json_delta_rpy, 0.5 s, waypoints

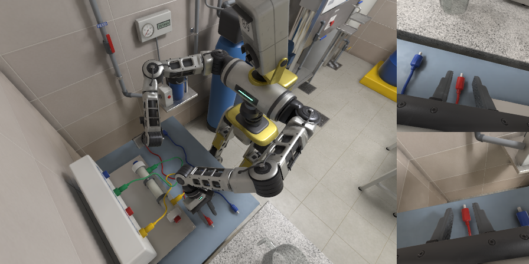R 480 -289 70, 1 -72 -70, -100 -1 0, 38. L 476 213 70, -1 70 -71, 100 1 0, 39. Base. Camera 653 303 911, -40 -42 -82, -76 65 4

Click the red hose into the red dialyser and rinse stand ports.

{"right": {"position": {"x": 0.6, "y": -5.5, "z": -45.0}, "rotation": {"roll": 0.0, "pitch": 0.0, "yaw": -0.3}, "grip": 0.34}, "left": {"position": {"x": 1.9, "y": 3.1, "z": -46.1}, "rotation": {"roll": 0.0, "pitch": -0.1, "yaw": -0.1}}, "base": {"forward": -0.1, "left": 0.0, "turn_left": 0.0}}
